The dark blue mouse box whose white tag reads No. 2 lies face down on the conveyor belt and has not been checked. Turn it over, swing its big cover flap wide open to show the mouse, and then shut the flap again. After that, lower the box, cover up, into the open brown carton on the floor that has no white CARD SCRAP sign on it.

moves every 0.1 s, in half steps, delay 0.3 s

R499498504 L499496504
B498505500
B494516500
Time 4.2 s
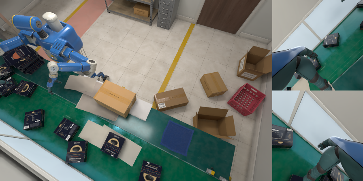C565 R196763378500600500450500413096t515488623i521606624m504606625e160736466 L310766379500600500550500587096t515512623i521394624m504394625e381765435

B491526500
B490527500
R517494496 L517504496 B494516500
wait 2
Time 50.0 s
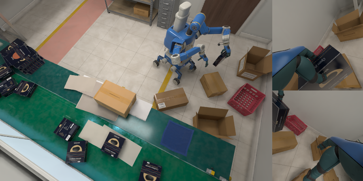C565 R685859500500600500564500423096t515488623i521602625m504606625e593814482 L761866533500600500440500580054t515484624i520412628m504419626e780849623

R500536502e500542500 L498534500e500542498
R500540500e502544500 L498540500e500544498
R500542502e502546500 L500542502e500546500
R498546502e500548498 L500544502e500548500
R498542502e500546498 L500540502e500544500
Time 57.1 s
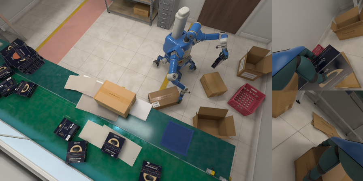C565 R637999437500600499447500415096t515487623i521603625m504607625e591893476 L761876533500600500440500580054t515484625i520412628m505419626e779867619

R414498530i500498501
R416498531t499502500m499499500
R418496529
R420498528
R429498526
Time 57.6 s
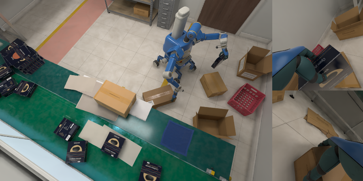C565 R615999444500600500447500415096t515487623i521607624m505607625e577886481 L761876533501600500440500580054t515484625i520412628m505419626e779867619

R440498520
R473496511t500501500
R507492497m499498500
R535484487t500502500
R544476485t500499500m500500501
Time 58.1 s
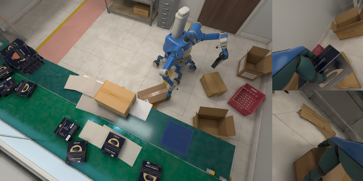C565 R598999450500600500447500415096t515489623i521606624m504607625e569882485 L761876533501600500440500580054t515484625i520412628m505419626e779867619

R535458489t500498500m500501500
R520438492
R511422494
R507418497
R502412502500502500500
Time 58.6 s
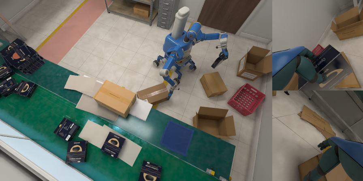C565 R605994448500600500447500415096t515488623i521606624m504606625e570878485 L761876533501600500440500580054t515484625i520412628m505419626e779867618

R490410506500506500500
R459428520500514500500
R429450534500522500500
R408470546502528500500
R402482546502530500500
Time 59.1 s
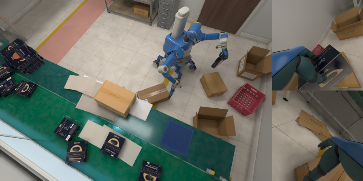C565 R605973448500600500445500417096t515488623i521606624m504606625e562865492 L761876533501600500440500580054t515484625i520412628m505419626e779867619

R398488548500530500500
R398490548500530500500
R397488549500530500500
R400488548500530500500e479466549
R417490542500524500500e483474541
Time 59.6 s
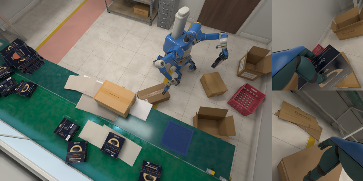C565 R581968459501600500426500432096t515488623i521606624m504606625e554854504 L761876533501600500440500580054t515484625i520412628m505419626e779867619

R440492530500518500500
R466494517
hold
hold
hold
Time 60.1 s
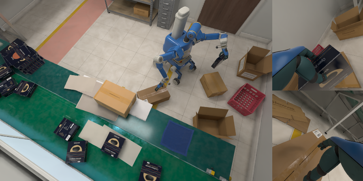C565 R561966469501600500414500449096t515488623i521606624m504606625e550848513 L761876533501600500440500580054t515484625i520412628m505419626e779867619

hold
hold
R500496500500502500500
hold
R500498500500500500500
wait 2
